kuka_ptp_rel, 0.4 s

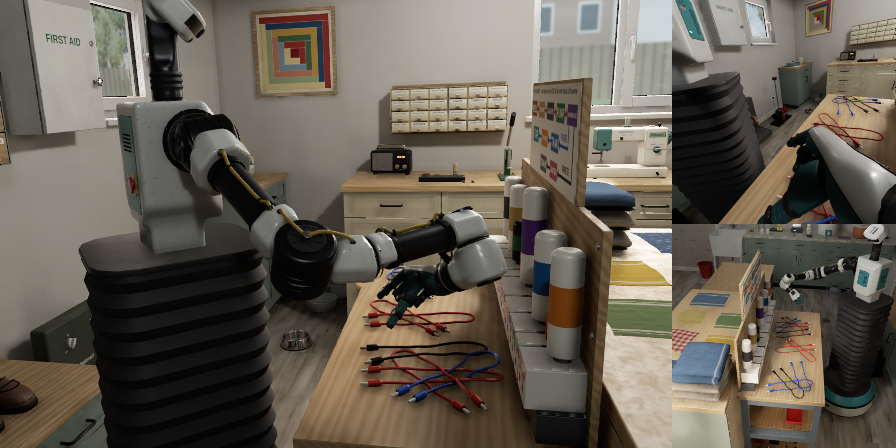R joints 6 59 88 119 -106 -41, 284 -367 190, -59 37 -71, 43 90 11, 72, tips 15 -12 123, 15 106 124, 6 44 74, -10 40 66, -21 39 60. Torso joints 425. Base. Camera -304 -1218 593, 48 85 -22, 87 -50 -4

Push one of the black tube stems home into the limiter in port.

PTP_REL {A1 -0.15, A2 0.23, A3 -0.51, A4 0.22, A5 -0.14, A6 -0.65}
GRIP(71.7)
SET_base({forward 65.7, left 73.2, turn_left 2.85})
